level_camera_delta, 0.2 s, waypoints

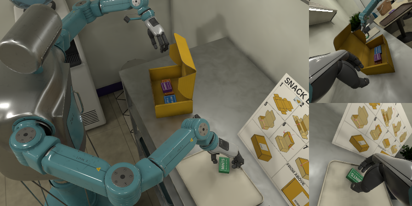R 171 907 540, 0 100 0, 98 0 -18, 48, tips 15 16 125, 21 79 125, 4 80 126. L -46 796 1082, 10 99 -14, -62 17 76, 35, tips 15 -22 124, 21 -72 125, 4 -72 126. Base. Camera 1788, -6 73 68, 100 8 0

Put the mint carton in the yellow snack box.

R500511500500500500503t500497500i500501500m500501500 L500500500500500500499t500499501m500500500 B500500500
